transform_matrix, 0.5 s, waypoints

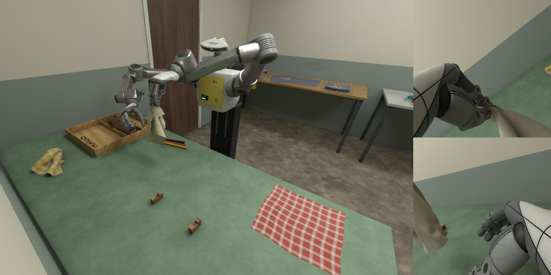R 701 -57 965, 3 77 -64, 98 9 17, 53, tips 13 16 134, 25 86 135, 7 86 135, -12 86 131. L 724 141 1142, 34 -2 -94, -94 6 -34, 0, tips 18 -48 133, 28 -57 137, 6 -46 133, -11 -52 132. Base. Camera 1196 766 1410, -70 -52 -50, -61 79 3
right matrix: -0.188 0.981 0.035 0.701 0.631 0.094 0.770 -0.057 0.753 0.167 -0.637 0.965; gripper: 0.053; thumb: 0.013 0.016 0.134; index: 0.025 0.086 0.135; middle: 0.007 0.086 0.135; ring: -0.012 0.086 0.131
left matrix: -0.061 -0.939 0.339 0.724 -0.998 0.058 -0.020 0.141 -0.001 -0.339 -0.941 1.142; gripper: 0.000; thumb: 0.018 -0.048 0.133; index: 0.028 -0.057 0.137; middle: 0.006 -0.046 0.133; ring: -0.011 -0.052 0.132
base: 0.000 0.000 0.000

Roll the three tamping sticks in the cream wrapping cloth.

right matrix: -0.113 0.993 0.026 0.709 0.597 0.048 0.801 -0.024 0.794 0.106 -0.598 0.983; gripper: 0.057; thumb: 0.012 0.014 0.134; index: 0.025 0.088 0.135; middle: 0.007 0.088 0.135; ring: -0.012 0.089 0.131
left matrix: -0.061 -0.939 0.338 0.723 -0.998 0.057 -0.020 0.140 0.000 -0.339 -0.941 1.142; thumb: 0.018 -0.059 0.130; index: 0.023 -0.044 0.132; middle: 0.006 -0.047 0.133
